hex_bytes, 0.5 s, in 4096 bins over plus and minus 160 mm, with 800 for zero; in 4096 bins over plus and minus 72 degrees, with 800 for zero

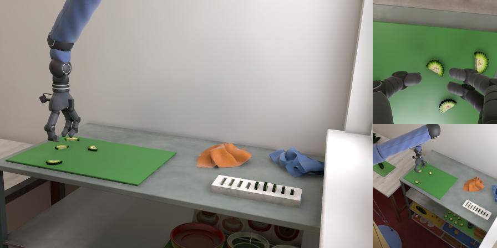R -441 466 1477, -1 100 -1, 31 1 95, 49, tips 0 -37 160, 15 35 161, -15 35 161. Base. Camera 515, 1 26 97, 100 -5 0

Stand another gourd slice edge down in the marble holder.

89980888D7F77FC828AD7800800800800800800800800800800800800
